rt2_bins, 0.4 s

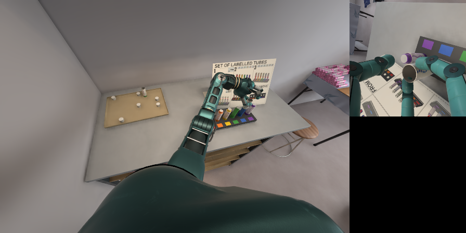R 407 -578 168, -28 -65 -71, 28 65 -71, 35, tips 0 -31 152, 19 11 153, -20 12 153. Base. Head -18 53. Camera 100 -23 641, 56 -19 -80, -32 -95 0

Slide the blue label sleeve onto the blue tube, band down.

0 128 129 94 128 128 128 220 128 128 128 128 128 128 128 128 128 128 128 128 128 128
